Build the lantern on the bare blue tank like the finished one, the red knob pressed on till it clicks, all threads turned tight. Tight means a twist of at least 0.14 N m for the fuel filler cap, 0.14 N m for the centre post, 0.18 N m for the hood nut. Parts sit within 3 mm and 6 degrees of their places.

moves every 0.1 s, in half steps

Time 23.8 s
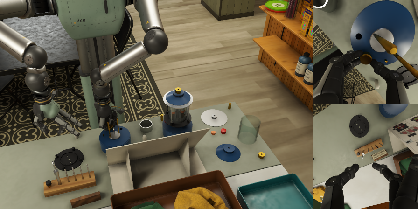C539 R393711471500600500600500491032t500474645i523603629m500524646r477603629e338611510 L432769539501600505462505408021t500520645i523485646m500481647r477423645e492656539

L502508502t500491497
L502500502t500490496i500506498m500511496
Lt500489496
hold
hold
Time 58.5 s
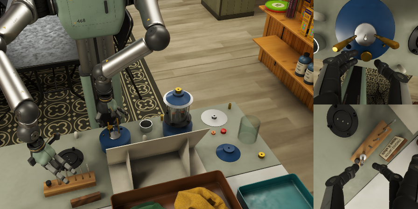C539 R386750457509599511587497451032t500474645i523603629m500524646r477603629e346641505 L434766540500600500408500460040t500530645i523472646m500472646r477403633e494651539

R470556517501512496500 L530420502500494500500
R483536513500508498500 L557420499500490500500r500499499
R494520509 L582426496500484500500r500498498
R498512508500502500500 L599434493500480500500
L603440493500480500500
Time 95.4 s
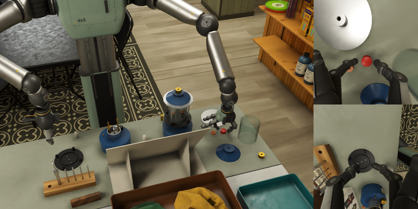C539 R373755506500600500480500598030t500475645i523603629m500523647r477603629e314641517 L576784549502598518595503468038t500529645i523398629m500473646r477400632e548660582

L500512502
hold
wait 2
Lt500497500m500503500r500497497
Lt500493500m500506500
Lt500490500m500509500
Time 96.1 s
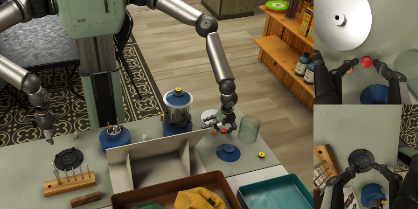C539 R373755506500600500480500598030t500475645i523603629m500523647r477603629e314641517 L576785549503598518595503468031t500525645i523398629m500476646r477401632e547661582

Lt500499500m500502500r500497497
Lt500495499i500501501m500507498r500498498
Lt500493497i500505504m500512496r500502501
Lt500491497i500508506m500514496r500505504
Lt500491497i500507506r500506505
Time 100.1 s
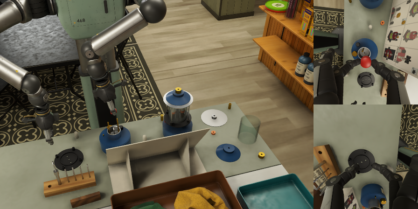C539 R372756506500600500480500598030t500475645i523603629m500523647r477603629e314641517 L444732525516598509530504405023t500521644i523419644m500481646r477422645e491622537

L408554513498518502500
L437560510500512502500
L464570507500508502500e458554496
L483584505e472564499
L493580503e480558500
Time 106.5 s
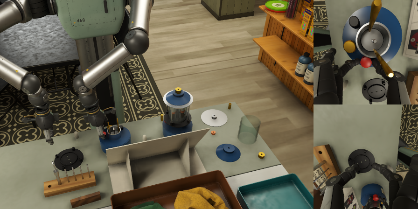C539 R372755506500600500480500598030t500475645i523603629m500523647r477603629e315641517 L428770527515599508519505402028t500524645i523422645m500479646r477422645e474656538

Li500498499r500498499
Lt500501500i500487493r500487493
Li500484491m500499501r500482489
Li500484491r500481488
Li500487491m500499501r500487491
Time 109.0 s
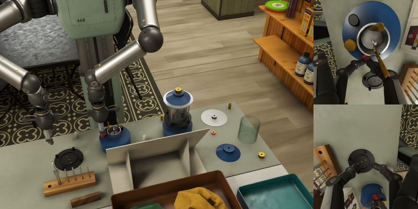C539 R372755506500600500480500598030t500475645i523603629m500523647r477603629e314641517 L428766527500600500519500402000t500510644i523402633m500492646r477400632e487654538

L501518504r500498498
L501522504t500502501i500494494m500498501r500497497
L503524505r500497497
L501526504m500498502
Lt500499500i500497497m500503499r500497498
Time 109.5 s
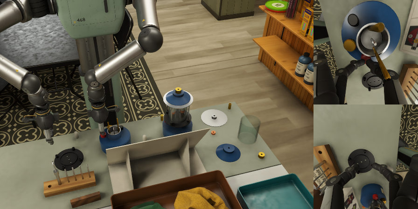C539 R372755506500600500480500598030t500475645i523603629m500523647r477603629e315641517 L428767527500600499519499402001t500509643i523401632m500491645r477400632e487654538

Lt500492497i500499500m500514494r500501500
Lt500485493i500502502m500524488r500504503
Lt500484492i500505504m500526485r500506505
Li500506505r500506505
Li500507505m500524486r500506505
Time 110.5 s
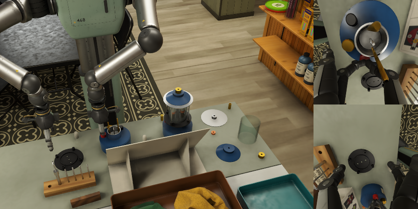C539 R372755506500600500480500598126t500429644i523602629m500574645r477602629e315641517 L428767526501600498519498402000t500507641i523415643m500495643r477413641e487654538

Rm500540479 Lr500507504
Rt500478485m500519487 Lt500486493m500523486r500506503
Lt500487493r500505502
Rt500491493 Lm500522487
Rt500492493 Lr500503501
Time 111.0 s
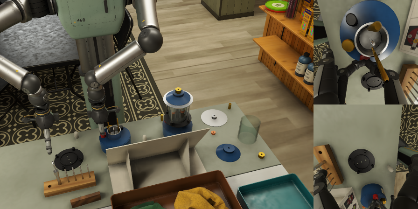C539 R372755506500600500480500598126t500400628i523601629m500601629r477601629e315641517 L428767526501600498519498402000t500507641i523415642m500495643r477422645e487654538

Rt500496496
Rt500500499i500499501m500499501r500499501 Lt500486494m500522487
R504506501500502500500t500504504i500495503m500495503r500495503 L500510510
R508512500500506500500t500508507i500491505m500491505r500491505 L500496510
R517520497500512500500t500510509i500488507m500488507r500488507 L502464511t500485494m500523487
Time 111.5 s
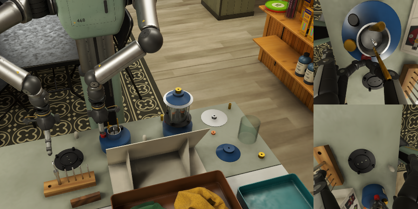C539 R373757505500600500483500599126t500402629i523595633m500595633r477595633e315642517 L428766527501600500519500402000t500507642i523415642m500495643r477422645e487654538

R525530497500520500500t500512510i500488508m500488508r500488508 L503428505t500485493i500496497
R533544496500528500500t500511508i500488508m500488508r500488508 L503412505t500490496i500493495m500517491r500495498e516436493
R542554494498532500500t500511508i500488508m500488508r500488508 L505414507t500503500i500492495m500502498r500485492e515436495
R543558490498534500500t500512508i500490507m500490507r500490507 L520422510500498500500t500513502i500487491m500488502r500481489e529440499
R541554490500532500500t500502501i500501500m500501500r500501500e547538487 L544434517502496500500t500515502m500485502r500483489
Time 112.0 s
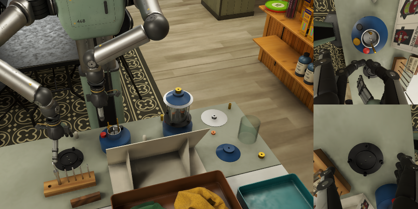C539 R383770502500600500510500599126t500417640i523580644m500580644r477580644e326651512 L431744528500600499520499402004t500512643i523408638m500491645r477408637e493640537

R534542492500526500500t500499500i500501500m500501500r500501500 L569442523502492500500i500492494r500487490
R527532497498520500500t500501501i500498501m500498501r500498501 L592444530500488500500r500492493
R516526501500514500500t500503502m500495502 L607450539500488498500i500496497
R512514500500508500500t500503501i500497501m500497501r500497501 L609450539500488500500i500496496
R506508501498504500500t500507503i500496502m500496502r500496502 L609456539500488500500i500496496
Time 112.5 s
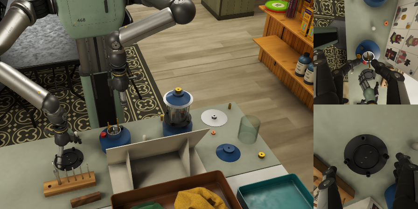C539 R388777501500600500524500597126t500419641i523578644m500578644r477578644e333657511 L457729537500600499530499405025t500522645i523402633m500480646r477398629e518628547

R502506500498504500500t500503502i500499501m500499501r500499501 L609460539500488498500
Rt500501501i500499501m500501500r500499501 L609460537502488498500i500498498e593452587
Rt500505503i500496502m500497501r500496502 L611460538502486498500i500495495e585440598
Rt500501500i500499500m500500499r500499500 L609458537500486500500e582454612
Ri500500499m500499500r500500499 L609458537500488500500e577474621
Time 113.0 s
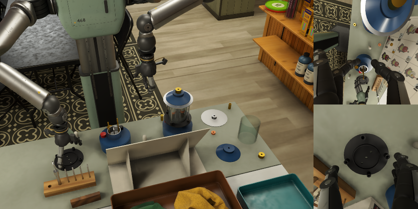C539 R388777501500600500526500597126t500423644i523575646m500575645r477575646e333658511 L486717546500600499541500409025t500522645i523402634m500480646r477398629e544617572

Ri500502499m500502500r500502499 L599464535500488498500
Rm500501500 L586470531500490498500
Rt500499500 L561478522500492498500
L538486513
L521492506500498498500
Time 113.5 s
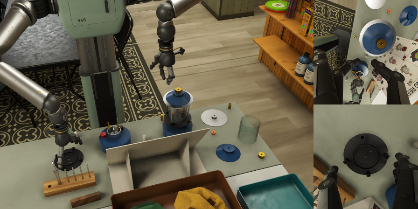C539 R388777501500600500526500597126t500421643i523577645m500577645r477577645e333658511 L504710553500600500548500412025t500522645i523402633m500480646r477398629e556617597

L510496502
L504500503500498500500
hold
hold
hold
hold
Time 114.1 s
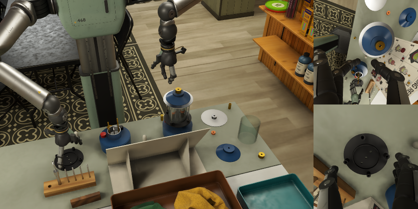C539 R388777501500600500526500597126t500421643i523577645m500577645r477577645e333658511 L505710553500600500549500413025t500522645i523402633m500480646r477398629e557617599

hold
L498502502
R498502500 L496502501
hold
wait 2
R496510501
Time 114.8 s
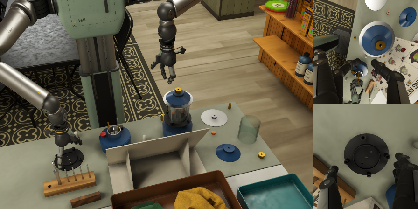C539 R388777501500600500526500597126t500421643i523577645m500577645r477577645e333658511 L505710553500600500548500413025t500522645i523402633m500480646r477398629e557617598

R494518501500502500500
R496526501
R500530502
R500524500
R500514502
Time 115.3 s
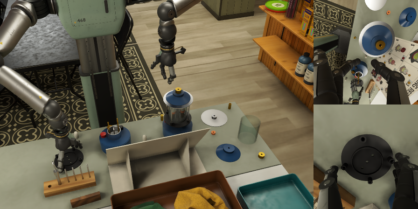C539 R388783500500600500527500596126t500421643i523577645m500577645r477577645e335661512 L505710553500600500549500413025t500522645i523402633m500480646r477398629e557617598

hold
hold
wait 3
R500502500
Rt500503502i500498501m500499501r500498501
Rt500507502i500494502m500496502r500494502
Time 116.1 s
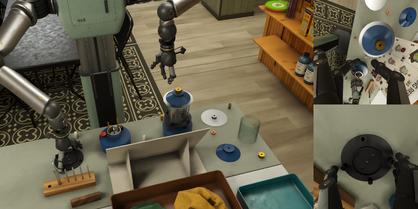C539 R388783500500600500527500596126t500421643i523577645m500577645r477577645e335662512 L505710553500600500549500413025t500522645i523402633m500480646r477398629e557617598

Rt500510502i500491502m500492502r500491502
Rt500511501i500489501m500489501r500489501
Rt500507500i500495500m500495500r500495500
Rt500497500i500496500m500496500r500496500
Rt500499501i500499501m500499501r500501500
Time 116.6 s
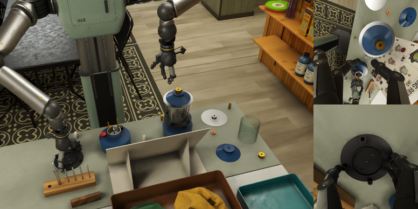C539 R388784500500600500527500596122t500430645i523568646m500569646r477566647e335662512 L505710553500600500549500413025t500522645i523402633m500480646r477398629e557617598

Rt500503502i500497501m500497501r500499500
Rt500508502i500496501m500496501r500498500
Rt500508502r500497501
hold
Rt500507502i500496501m500495501r500498501
hold
R500498502r500499500
R500488502
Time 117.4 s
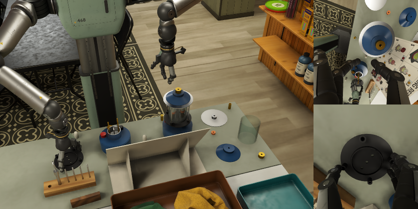C539 R388783500500600500527500596120t500430646i523567647m500568646r477563648e335662512 L505710553500600500549500413025t500522645i523402633m500480646r477398629e557617598

R502474502500498500500
R509452506500490500500
R522430512500480500500e503454486
R539420520500468500500e516446481
R554420529500456500500e530450479
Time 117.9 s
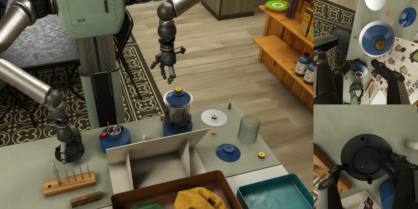C539 R393769503500600500513500599120t500430646i523567647m500568646r477562648e335653509 L504710553500600500549500413025t500522645i523402633m500480646r477398629e557617598

R561422532500450500500e543452480
R563426533500448500500e549454481
R563430533502446500500e552450482
R565432535502444500500
R565434533500446500500
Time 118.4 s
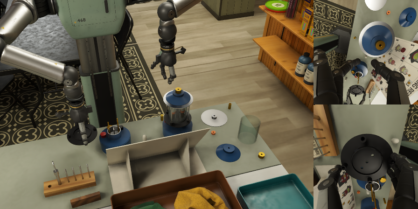C539 R410749511500600500464500593120t500430646i523567647m500568646r477562648e348641505 L505710552500600500549500413025t500522645i523402633m500480646r477398629e557617598

R561444532500448500500
R555462531500454500500
R552480528500456500500
R557492531500450498500
R567498535500444498500
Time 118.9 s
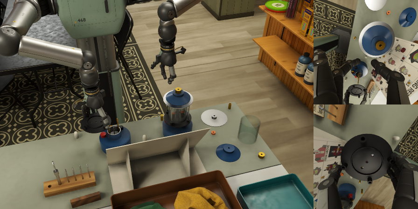C539 R426739519500600500426500567120t500430646i523567647m500568646r477562648e364635503 L505710553500600500549500413025t500522645i523402633m500480646r477398629e557617598

R567504535500446500500
R557506531500454500500e569490509
R538506524500466498500
R522504514500478498500
R509504508500488500500 L494500501
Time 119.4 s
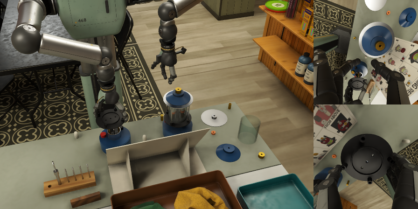C539 R440740526500600501406500534120t500431646i523567647m500568646r477562648e379634505 L505710553500600500549500413025t500522645i523402633m500480646r477398629e557617598

R503502505500494500500
hold
hold
hold
hold
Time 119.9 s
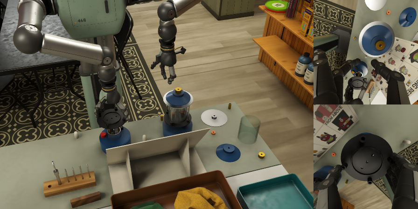C539 R441741526500600501405500532120t500431646i523567647m500568646r477562648e381634505 L505710552500600500549500413025t500522645i523402633m500480646r477398629e557617598

hold
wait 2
R498502502
R500504502498500500500
R500504502
R499506504
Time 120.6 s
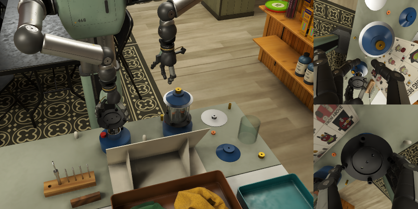C539 R441741526500600500405500532120t500431646i523567647m500568646r477562648e381635505 L505710553500600500549500413025t500522645i523402633m500480646r477398629e557617598

R499510504500500498500
R498510502
R498510502
R498508502
R498506502
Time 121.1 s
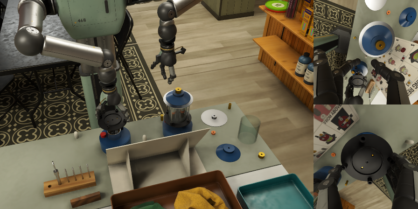C539 R441743526501600500405501532120t500431646i523567647m500568646r477562648e381637506 L505710552500600500549500413025t500522645i523402633m500480646r477398629e557617598

R498504502
hold
hold
hold
R498510502
R498524502
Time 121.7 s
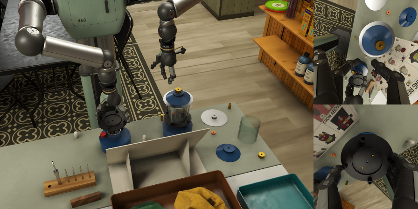C539 R442745526501600500405501532120t500431646i523567647m500568646r477562648e381637506 L505710553500600500549500413025t500522645i523402633m500480646r477398629e557617598

R498542502
R498552502
R498552502
R498544502
R497530504
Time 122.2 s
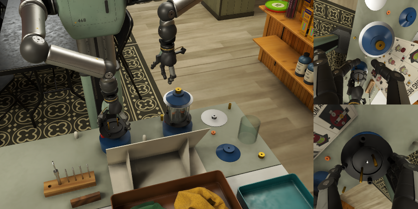C539 R442757526501600500405501532120t500431646i523567647m500568646r477562648e383646507 L505710552500600500549500413025t500522645i523402633m500480646r477398629e557617598

R498516502
hold
R498502502
hold
hold
R498502502t500505501m500496501r500501500 L509502508500496500500
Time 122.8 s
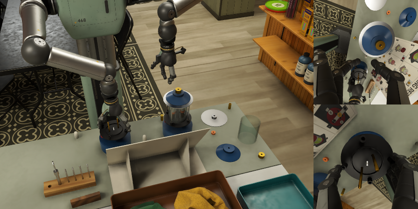C539 R441759526501600500405501532120t500431646i523567647m500568646r477562648e383647507 L505710553500600500549500413025t500522645i523402633m500480646r477398629e557617598

Rt500499500i500502500m500501500r500506499 L524506515500490500500
Rt500493498i500507499m500507499r500512498 L544512525500482500500
R500500502500498500500t500492498i500509499m500508499r500513498 L563518533500476500500
Rt500492498i500508498m500508499r500509498 L576536539502472500500e517532583
R498498502t500496499i500504499 L580554540502470500500
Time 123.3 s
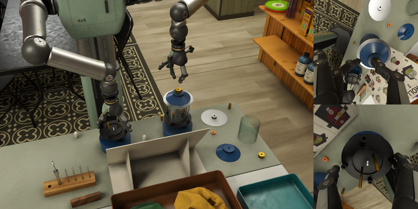C539 R442759526501600500405501531126t500424644i523576645m500576645r477576646e384647507 L519714559499600501563501423025t500522645i523402633m500480646r477398629e561624614

R496490501i500501500m500501500 L582564538500470500500
R496476499500502500500m500499500 L582570540500468500500
R489454502 L583572543500468500500
R478436506500502500500m500499500 L583572543500468500500
R453436513500506500500e460448488 L583572543500468500500
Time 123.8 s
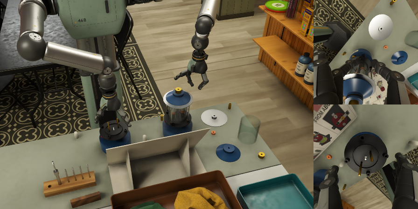C539 R440749527501600500405501532126t500422644i523577645m500577645r477576645e380641505 L542733571498600501583503445025t500522645i523402633m500480646r477398629e561636635

R427448521500510500500e441452489 L584570541500468500500
R404470524500514500500 L583572543500468500500
R391492528500516500500 L582572540500468500500
R386514531502516500500 L584572541500468500500
R386528533502516500500 L584572541500468502500
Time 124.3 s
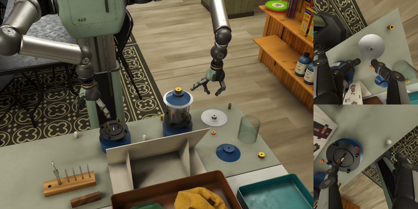C539 R415742534501600500410501544126t500422644i523577645m500576645r477576645e359636503 L565753582497600501596504472025t500522645i523402633m500480646r477398629e560639641

R386538533500516502500 L585574543500468502500
R390544532500516502500 L583572543500468500500e506510471
R394548532502516500500e384546533 L574566537498472500500e502520468
R394548531502516500500e363564553 L563556533498476500500e504522470
R403544526500514500500e376548560 L550548528500480500500
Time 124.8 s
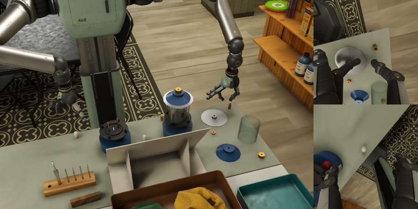C539 R386754542501600501418500557126t500422644i523577645m500576645r477576645e328649511 L587770592495600500600505498025t500522645i523402633m500480646r477398629e561642633

R416540523500512500500e399530560 L533534521500486500500
R444528518500508500500e425522551 L517514507498492500500
R465520512498506500500 L507510507
R480512506
R487506502
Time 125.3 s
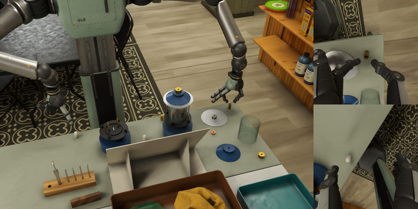C539 R372760547501600500422500563126t500422644i523577645m500576645r477576645e310655523 L592774595495600499600505505025t500522645i523402633m500480646r477398629e561645629

R494504499
hold
hold
hold
L497508506500498500500
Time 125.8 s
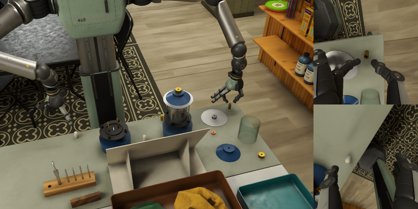C539 R372761547501600500422501563126t500422644i523577645m500576645r477576645e309655523 L592774595495600499600505505025t500522645i523402633m500480646r477398629e561644629

L494518509
R498502502 L495530507
L495536503
L498530502
L498516502
